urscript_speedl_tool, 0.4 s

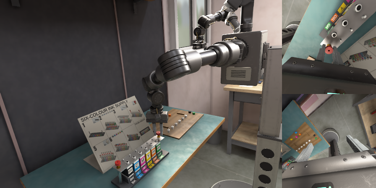R 481 175 1513, 0 100 0, 89 0 46, 110. L 47 482 856, 0 100 0, -97 0 26, 23. Base. Camera 606, -3 28 96, 100 10 0

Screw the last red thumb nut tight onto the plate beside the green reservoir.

speedl(in_tool([0.000, 0.000, 0.000, 0.00, 0.00, 0.00]), a=5) # right
rq_move(0) # right
speedl(in_tool([0.001, 0.001, 0.000, 0.00, 0.00, 1.39]), a=5) # left
rq_move(222) # left
set_base([0.000, 0.000, 0.000])
